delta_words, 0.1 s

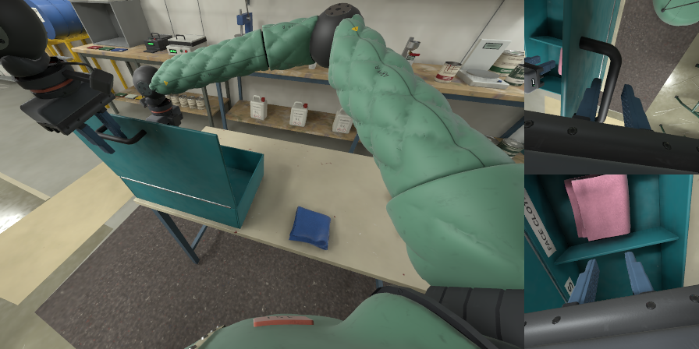R -319 408 552, 0 100 -1, 30 1 95, 37. L -321 238 325, 5 99 16, -30 17 -94, 29. Base. Head -12 46. Camera 624, 0 72 69, 100 0 0

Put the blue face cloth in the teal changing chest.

R right 48 up 1 near 11 tipnear 1 open 4 L right 0 tipaway 0 B500500500 E500500
